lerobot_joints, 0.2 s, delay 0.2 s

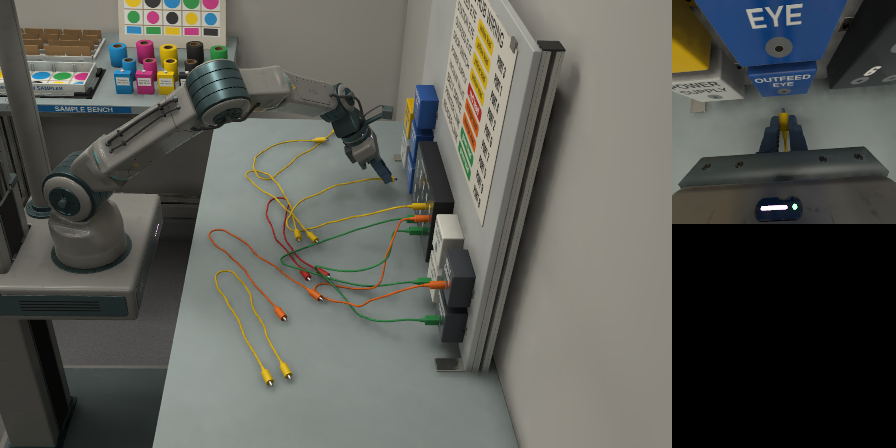R joints 16 48 55 93 -82 46 74, 702 187 55, 57 0 -82, 1 -100 0, 13. Torso joints 444. Base. Camera 495 -1257 968, 5 81 -59, 100 -3 4
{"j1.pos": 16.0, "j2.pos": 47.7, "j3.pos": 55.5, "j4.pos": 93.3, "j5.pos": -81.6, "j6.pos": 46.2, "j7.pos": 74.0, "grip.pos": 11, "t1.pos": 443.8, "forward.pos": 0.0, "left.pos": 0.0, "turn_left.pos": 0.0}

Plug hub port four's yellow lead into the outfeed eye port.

{"j1.pos": 15.8, "j2.pos": 48.0, "j3.pos": 55.3, "j4.pos": 92.9, "j5.pos": -81.7, "j6.pos": 46.1, "j7.pos": 73.9, "grip.pos": 0, "t1.pos": 443.8, "forward.pos": -0.1, "left.pos": 0.0, "turn_left.pos": 0.0}
